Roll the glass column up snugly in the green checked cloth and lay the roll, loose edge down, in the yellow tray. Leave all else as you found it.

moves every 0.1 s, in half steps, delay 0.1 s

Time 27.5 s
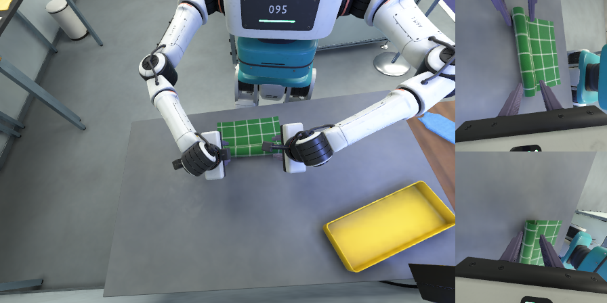C563 R480664331512587548495453588046e439603367 L523663333483587547497452588046e601589333

hold
hold
L502502499
hold
hold
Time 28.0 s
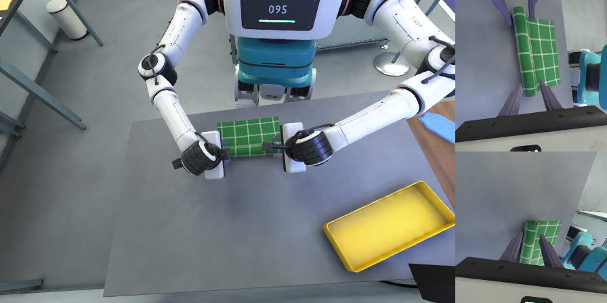C563 R480664331512587547496453588046e439603367 L523664333483587546497453588046e601589334

hold
R503508501 L496506500
R504514502500500500497e502498496 L494514501501498497497
R503518505e499498498 L494520506
R504516507e496498500 L496518509
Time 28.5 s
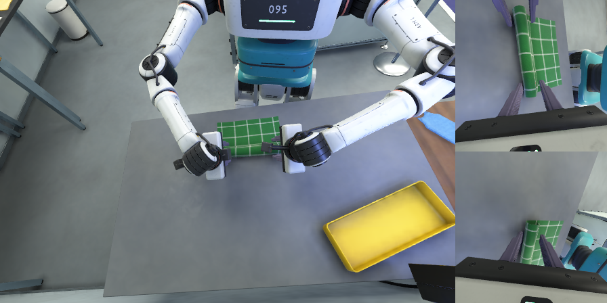C563 R480665331512587547496453588046e439603367 L522665333483587546496452588046e600590333

R501512506e496498500 L500510507
R501504502500502500484 L499504503498500501484
hold
R500500500497500499500 L499500498497500499500
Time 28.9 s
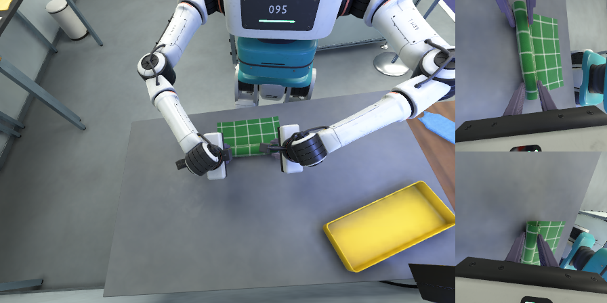C563 R481668332512587547496453588030e438603367 L522668334483587546495453588030e599591333

R500500500478500499500 L500500500478500499500
R500498500458500499496 L500498500458500499496
R499500503445500497500 L501500502445500497500
R498500501440500496500 L501500502440500496500
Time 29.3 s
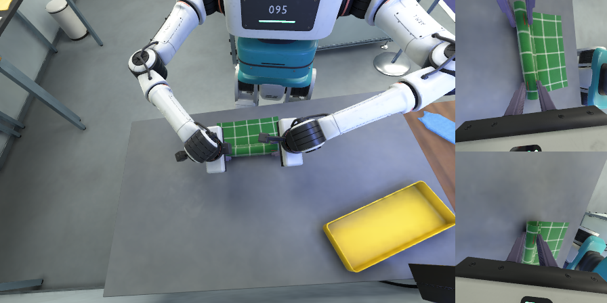C563 R481668332512594533496468595030e429601372 L522668334484594531495468595030e602586334

R498500501435500496500 L501502502435500496500
R497504502431500496500 L503502501430500495500
R498504504428500496500 L503502501428500496500
R499504503435500496500 L501502502433500497500
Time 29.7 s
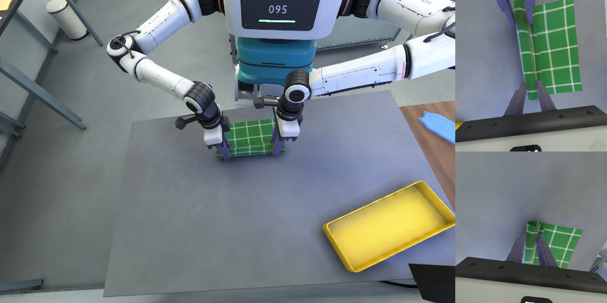C563 R480667333515597483496517598031e410601389 L522667335487597482495517598031e598571336

R501502502451500499510 L498500501451500499510
R500500500476500498509 L497500499474500499509
L499500498493500500500
R500500500500500500500
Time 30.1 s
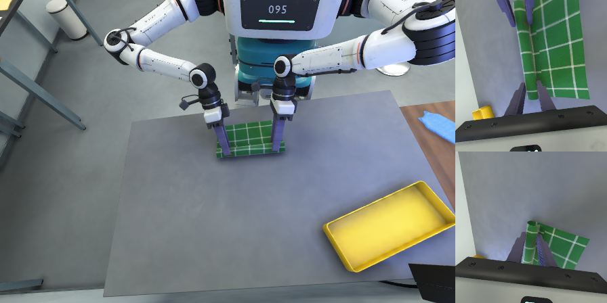C563 R480668333517585449496552585030e403605402 L522668335488584448496552585034e582569336

hold
R500502500
R498498501510500501504 L501496502509500499504
R496486505529500502500 L503486505528500500500
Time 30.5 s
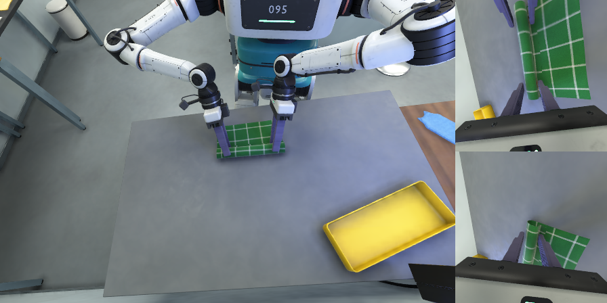C563 R481668333517584449496552585039e403605402 L522667335488584448496552585039e582569336

R495478503549500504507 L506478506549500501507
R496480498567500503500 L504482500567498503500
R500488493574500503500 L499490491575498505500
R502498492571500503500 L497498490572500504500
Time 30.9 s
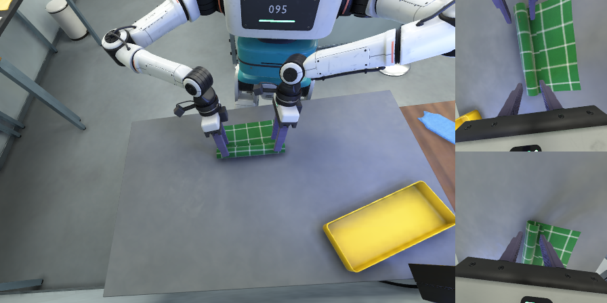C563 R479664334515597480496520598046e408599391 L523664336488597478495521598046e598567337

R503506494564500502500 L498504492566502506500
R503514498559500502500 L497514499560502504500
R504524502556500504497 L494524506556500504500
R502524503541500504500 L495522507541500504481
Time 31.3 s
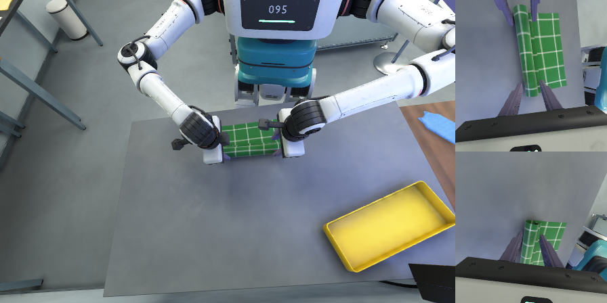C563 R480665332514594530495470595046e427599373 L522665334484595529495470595046e603582335

R499512503517502502481 L498510504519500501500
hold
R497500499498500501500
hold
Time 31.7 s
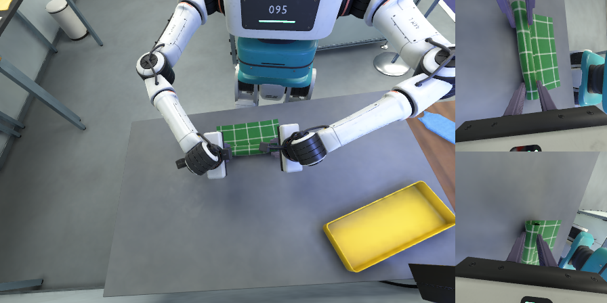C563 R481668333513587548496452588030e437602367 L521668335483587547495452588030e599590333

R501500497500500500496
R500500500487500501500 L502500499488500500496
R498500501467500499500 L500500500467500499500
R498500501450502497500 L501500502450500497500
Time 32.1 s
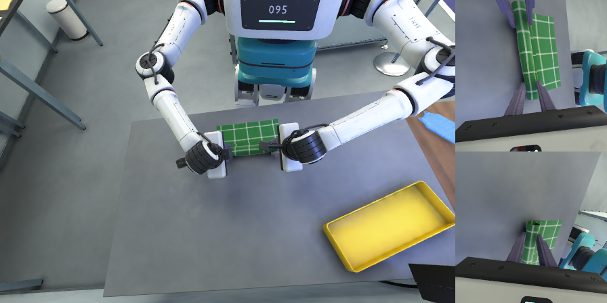C563 R481668333512589545496455589030e436602368 L522668335483589543495455589030e600588333

R497500502441502498500 L501502502440500496500
R498500501435500496500 L503502501435500496500e487420514
R498502501431500496500 L503502501430500495500
R497502502426500497500 L504502502427500494500
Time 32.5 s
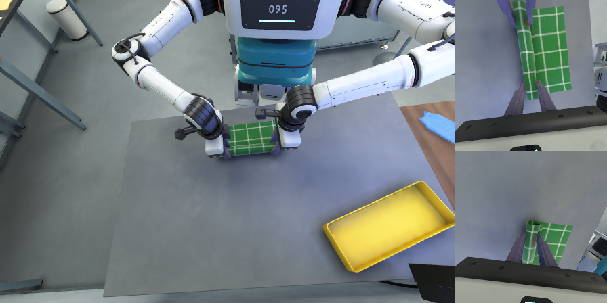C563 R481667333514599503495498600030e416599382 L521667335485599501495498600030e601573336

R498502504431500496500 L501502502431500496500
R499502503441500495510 L500502500441500498510
R500500500466500497509 L500500500465500500509
R500500500488500500500 L498500501488500500500
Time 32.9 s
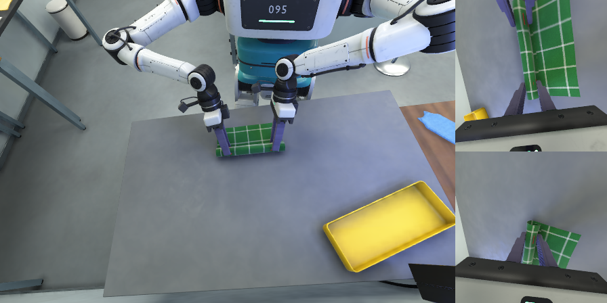C563 R481668334517587454496547588030e403604400 L522668336488587452496547588030e583564338

hold
L499500498
hold
R498500501503500501504 L502498499503500501504
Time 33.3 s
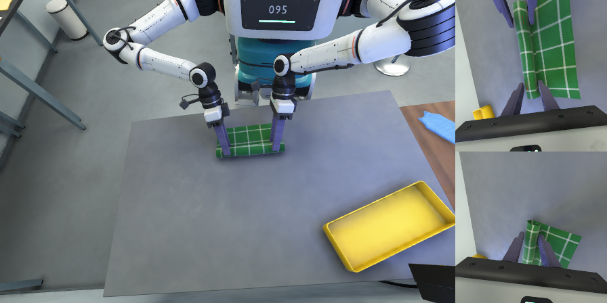C563 R481668334517585449496552585039e402605402 L522668336488584448496552585039e579565338

R498490504519500501500 L504490502521500500500
R494478506540500502507 L505478509541500499507
R496478500562500503500 L504478502561500501500
R500486496574500503500 L501486495572498504500
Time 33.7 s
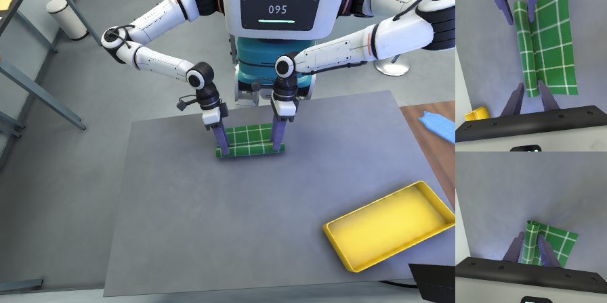C563 R480665335516591462496539592039e404601398 L522665337488592462496538592040e588562338

R504496491574500503500 L497496490573498506500
R504502491567500503500 L498504492568500505500
R502510496562500503500 L498510497563502505500
R503520501558500503500 L496520505559502505500
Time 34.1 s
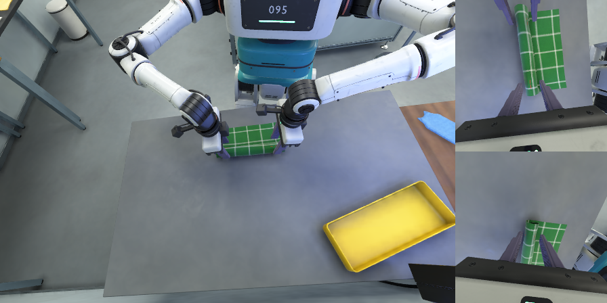C563 R480664333514598515495485599046e420597378 L522664335486598513494486599046e602573336

R502526503548500502481 L495526507550502503481
R500516504526502501500 L496516505529500502500
R498506501
R498500501499500503500
